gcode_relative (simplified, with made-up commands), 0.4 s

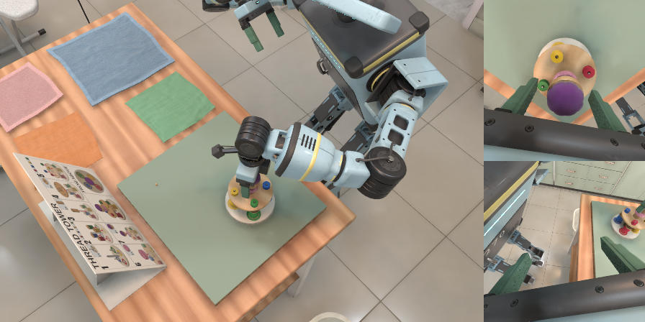R 326 -61 275, -21 74 -64, 83 48 28, 110. L 553 285 166, 0 0 -100, -69 -72 0, 81. Base. Camera 816 772 1202, -22 -46 -86, -90 43 0

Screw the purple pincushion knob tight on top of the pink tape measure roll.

T2 G91 G1 X-12.3 Y4.7 Z64.0
